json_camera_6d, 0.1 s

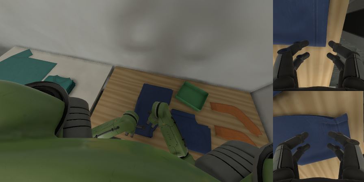R 122 217 679, 1 48 88, -58 72 -39, 48, tips 18 -32 147, 18 32 147, -18 32 147, -18 -32 147. L -34 264 661, 0 48 87, -24 85 -47, 48, tips 18 32 147, 18 -32 147, -18 -32 147, -18 32 146. Base. Camera 790, 0 -48 -88
{"right": {"position": [0.122, 0.217, 0.679], "rotation": [0.817, 0.503, -0.280, -0.576, 0.719, -0.388], "gripper": 0.048, "thumb": [0.018, -0.032, 0.147], "index": [0.018, 0.032, 0.147], "middle": [-0.018, 0.032, 0.147], "ring": [-0.018, -0.032, 0.147]}, "left": {"position": [-0.034, 0.264, 0.661], "rotation": [0.971, 0.207, -0.119, -0.239, 0.850, -0.469], "gripper": 0.048, "thumb": [0.018, 0.032, 0.147], "index": [0.018, -0.032, 0.147], "middle": [-0.018, -0.032, 0.147], "ring": [-0.018, 0.032, 0.146]}, "base": [0.000, 0.000, 0.000]}

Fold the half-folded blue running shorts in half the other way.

{"right": {"position": [0.114, 0.247, 0.670], "rotation": [0.890, 0.400, -0.220, -0.457, 0.777, -0.434], "gripper": 0.048, "thumb": [0.018, -0.032, 0.147], "index": [0.018, 0.032, 0.147], "middle": [-0.018, 0.032, 0.147], "ring": [-0.018, -0.032, 0.147]}, "left": {"position": [-0.035, 0.269, 0.664], "rotation": [0.969, 0.215, -0.123, -0.247, 0.848, -0.468], "gripper": 0.048, "thumb": [0.019, 0.031, 0.147], "index": [0.018, -0.032, 0.147], "middle": [-0.018, -0.033, 0.147], "ring": [-0.018, 0.031, 0.147]}, "base": [0.000, 0.000, 0.000]}
